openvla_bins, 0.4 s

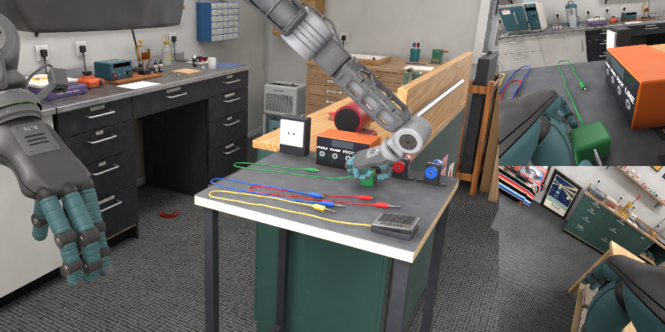R -194 87 540, -1 94 33, 75 22 -62, 96, tips 15 -12 123, 21 106 124, 4 106 125, -13 107 122. L 329 35 1407, 14 69 71, 94 13 -31, 30, tips 16 -16 107, 16 -78 108, 6 -43 74, -10 -41 66. Base. Camera 508, 1 -94 -33

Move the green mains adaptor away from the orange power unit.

128 128 128 128 128 128 255 128 128 128 128 128 128 128 128 128 128 128 128 128 135 131 128 128 128 81 128 128 128 128 128 128 128 128 128 128 128 128 128 128 128
